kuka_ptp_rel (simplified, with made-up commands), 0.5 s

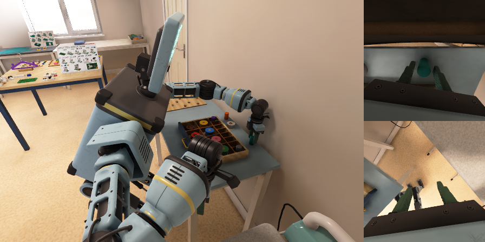R joints -45 102 98 133 106 -103 67, 359 -337 181, 0 0 -100, -18 -98 0, 63. L joints 120 19 -94 54 90 -84 45, 669 178 32, 1 0 -100, 17 -99 0, 46. Torso joints 324. Base. Camera 329 -705 720, -6 84 -54, 100 6 -2

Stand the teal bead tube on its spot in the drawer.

L: PTP_REL {A1 -0.01, A2 -0.10, A3 0.05, A4 -0.13, A5 -0.04, A6 -0.03, A7 0.22}
L: GRIP(25.3)
